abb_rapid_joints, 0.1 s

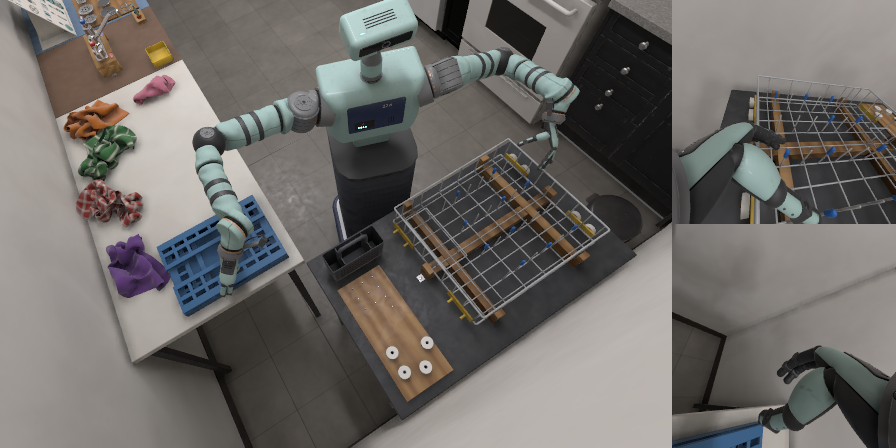R joints 85 93 -79 91 89 -81 61, 526 -533 1101, -12 -32 -94, 94 -34 0, 45, tips 13 10 105, 20 68 105, 6 68 105. L joints -35 59 52 116 127 -84 72, 298 464 1052, 17 -78 -60, -82 -45 36, 81, tips 13 11 103, 20 -87 105, 6 -89 106. Torso joints 278. Base. Camera 923 -201 2101, -45 0 -89, 19 98 -10
T_ROB_R: MoveAbsJ [85.3,92.6,-79.4,90.8,88.8,-81.0,61.3], vmax, fine, tool0;
T_ROB_R: g_MoveTo 45.1;
T_ROB_R: Set_thumb [12.7,10.0,104.6];
T_ROB_R: Set_index [20.4,67.8,105.2];
T_ROB_R: Set_middle [5.7,67.8,105.3];
T_ROB_L: MoveAbsJ [-34.9,59.3,52.1,116.3,127.1,-83.6,71.7], vmax, fine, tool0;
T_ROB_L: g_MoveTo 80.6;
T_ROB_L: Set_thumb [12.6,10.7,103.0];
T_ROB_L: Set_index [19.8,-87.0,105.0];
T_ROB_L: Set_middle [5.7,-89.0,105.6];
Set_torso [278.3];
Set_base [0.0,0.0,0.0];

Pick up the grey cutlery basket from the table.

T_ROB_R: MoveAbsJ [85.3,92.7,-79.4,90.8,88.9,-81.0,61.2], vmax, fine, tool0;
T_ROB_R: Set_thumb [13.4,9.8,104.4];
T_ROB_R: Set_index [20.3,67.9,105.2];
T_ROB_L: MoveAbsJ [-28.0,66.4,43.9,118.0,118.3,-78.3,77.7], vmax, fine, tool0;
T_ROB_L: g_MoveTo 80.2;
T_ROB_L: Set_thumb [12.6,10.8,103.0];
T_ROB_L: Set_index [19.9,-89.1,104.4];
T_ROB_L: Set_middle [5.6,-89.2,105.6];
Set_base [0.0,0.1,0.0];
